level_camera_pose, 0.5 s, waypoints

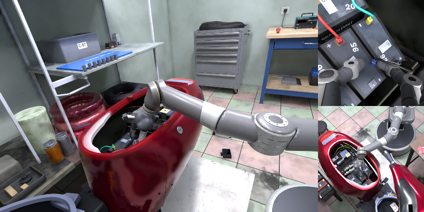R -177 510 664, -50 86 10, -30 -29 91, 24, tips 0 -25 176, 30 124 157, 0 22 178, -30 124 157. Camera 666, -5 47 88, 99 11 0
R456627416450586510470471591024t500500500i500500500m500500500r500500500

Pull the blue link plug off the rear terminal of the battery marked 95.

R462623420450586511470471591025m500501500r500501499
